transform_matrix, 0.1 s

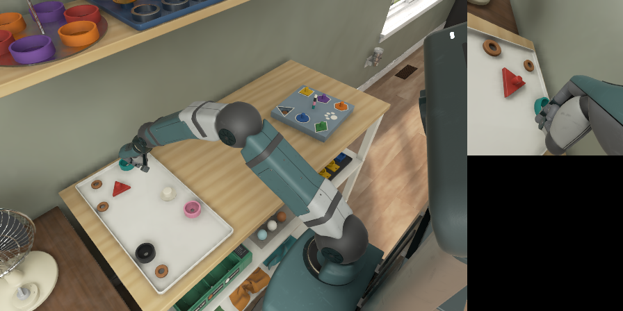R 758 67 83, 11 -24 -96, 91 42 0, 0, tips 21 44 80, 18 48 125, 6 44 75. Base. Camera 16 422 898, 45 -53 -72, -78 -63 -2
matrix: -0.404 0.908 0.113 0.758 0.875 0.420 -0.240 0.067 -0.265 0.002 -0.964 0.083; gripper: 0.000; thumb: 0.021 0.044 0.080; index: 0.018 0.048 0.125; middle: 0.006 0.044 0.075
base: 0.000 0.000 0.000

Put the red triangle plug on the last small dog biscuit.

matrix: -0.477 0.867 0.143 0.774 0.833 0.497 -0.242 0.120 -0.281 0.004 -0.960 0.074; index: 0.017 0.048 0.125
